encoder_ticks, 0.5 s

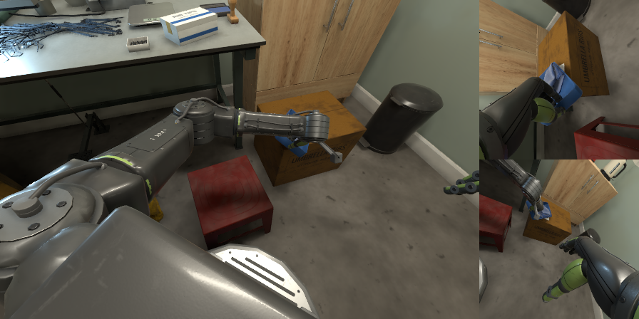R joints 100 84 -74 139 -89 75 -147, 344 -251 686, 0 1 -100, 91 41 0, 96, tips 15 -12 123, 21 106 124, 4 106 125, -13 107 122, -28 104 102. L joints 71 15 -86 79 33 -83 47, 579 75 455, 1 42 -91, -97 21 9, 0, tips 14 -41 124, 20 -54 125, 1 -51 125, -12 -50 122, -27 -51 109. Torso joints 21. Camera 86 33 981, 53 28 -80, 46 -89 0
3187,3008,1208,3625,1038,2899,376,96,15,-12,123,21,106,124,4,106,125,-13,107,122,-28,104,102,2850,2220,1073,2948,2418,1108,2580,0,14,-41,124,20,-54,125,1,-51,125,-12,-50,122,-27,-51,109,21

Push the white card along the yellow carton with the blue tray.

3186,3008,1208,3625,1038,2899,375,96,15,-12,123,21,106,124,4,106,125,-13,107,122,-28,104,102,2841,2264,1073,3019,2410,1087,2597,0,13,-72,108,19,-31,113,5,-39,118,-12,-46,119,-27,-51,109,21
